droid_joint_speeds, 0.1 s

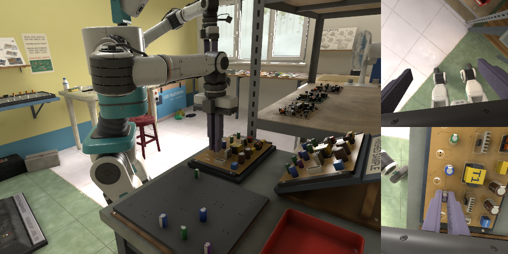R joints 41 83 -45 122 -96 90 -5, 347 -385 907, 0 0 -100, 66 -75 0, 11. L joints 119 17 -96 86 117 -94 69, 439 39 1119, 0 0 -100, 0 -100 0, 128. Torso joints 374. Base. Camera 170 -1041 1217, 14 93 -34, 99 -16 -4

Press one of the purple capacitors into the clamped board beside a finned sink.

[-0.01, 0.00, -0.01, -0.01, -0.01, -0.02, -0.01, 1.00, 0.00, 0.00, 0.00, 0.00, 0.00, 0.00, 0.00, 0.00, 0.000, 0.000, 0.000, 0.00]
